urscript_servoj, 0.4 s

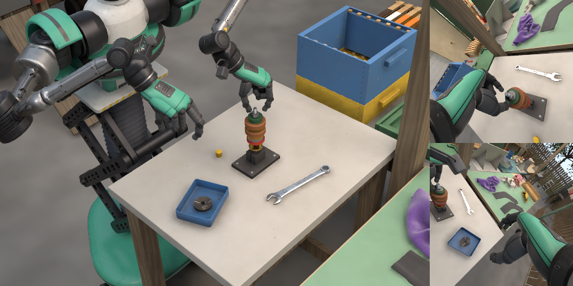R joints 92 58 -57 108 -99 83 -157, 516 -189 1116, 0 1 -100, 90 43 0, 70, tips 15 4 124, 24 89 126, 7 89 125, -10 40 66, -21 39 60. L joints 127 28 -115 110 80 -92 123, 492 101 1004, 1 0 -100, -70 -71 0, 15, tips 16 -25 125, 15 -66 125, 7 -43 74, -10 -40 66, -22 -39 59. Torso joints 241. Base. Camera 1348 -825 1941, -57 51 -64, 70 71 -6
servoj([1.6003, 1.0112, -1.0023, 1.8906, -1.7238, 1.4496, -2.7405]) # right
rq_move(70) # right
set_thumb([0.015, 0.004, 0.124]) # right
set_index([0.024, 0.089, 0.126]) # right
set_middle([0.007, 0.089, 0.125]) # right
set_ring([-0.010, 0.040, 0.066]) # right
set_little([-0.021, 0.039, 0.060]) # right
servoj([2.2223, 0.4823, -2.0021, 1.9153, 1.3975, -1.6060, 2.1410]) # left
rq_move(215) # left
set_thumb([0.016, -0.025, 0.125]) # left
set_index([0.015, -0.066, 0.125]) # left
set_middle([0.007, -0.043, 0.074]) # left
set_ring([-0.010, -0.040, 0.066]) # left
set_little([-0.022, -0.039, 0.059]) # left
set_torso([0.241])
set_base([0.000, 0.000, 0.0000])

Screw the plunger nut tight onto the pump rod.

servoj([1.5993, 1.0128, -1.0022, 1.8913, -1.7238, 1.4484, -2.7412]) # right
rq_move(69) # right
set_ring([-0.010, 0.040, 0.065]) # right
servoj([2.1902, 0.3785, -1.9704, 1.8273, 1.4178, -1.6226, 2.1544]) # left
rq_move(224) # left
set_thumb([0.015, -0.027, 0.124]) # left
set_index([0.015, -0.065, 0.125]) # left
set_middle([0.006, -0.044, 0.074]) # left
set_ring([-0.010, -0.040, 0.067]) # left
set_little([-0.021, -0.039, 0.060]) # left
set_base([0.000, 0.000, 0.0005])
